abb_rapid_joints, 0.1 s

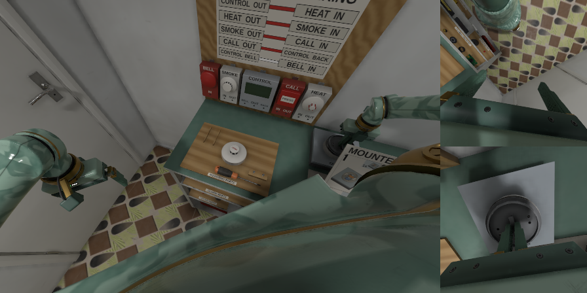R joints 43 86 -88 67 -86 54 1, 246 -668 928, -1 1 -100, -67 -75 0, 7. L joints 35 44 -42 121 111 -140 109, 359 231 1050, 0 0 -100, 0 100 0, 110. Torso joints 488. Base. Camera 90 -27 1512, 50 -21 -84, -38 -92 0
T_ROB_R: MoveAbsJ [42.6,85.6,-87.8,67.1,-85.6,54.3,1.2], vmax, fine, tool0;
T_ROB_R: g_MoveTo 6.7;
T_ROB_L: MoveAbsJ [34.6,43.9,-42.2,121.5,111.0,-139.9,108.9], vmax, fine, tool0;
T_ROB_L: g_MoveTo 110.0;
Set_torso [488.2];
Set_base [0.0,0.0,0.0];

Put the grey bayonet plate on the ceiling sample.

T_ROB_R: MoveAbsJ [42.2,84.8,-87.9,66.2,-85.1,53.8,1.0], vmax, fine, tool0;
T_ROB_R: g_MoveTo 0.0;
